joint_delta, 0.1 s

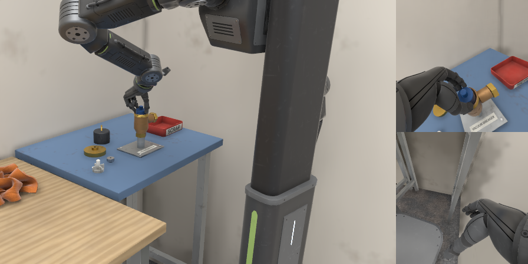R joints -19 10 -4 30 -32 29 59, 106 -242 635, -7 36 -93, 98 -15 -13, 81, tips 13 -10 103, 18 89 104, 3 90 105, -11 90 102, -24 88 86. L joints 69 37 -119 114 7 -63 131, 434 82 968, 6 -30 -95, -98 -21 0, 34, tips 12 -15 105, 20 -61 105, 5 -63 105, -9 -34 55, -18 -32 50. Torso joints 931. Base. Camera -701 929 1402, 67 -66 -34, -69 -72 6

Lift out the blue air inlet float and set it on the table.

R500500500499500501500500 L500500500500500500500483t501489498i499504499m500506499r500500498l500500499 B500500500
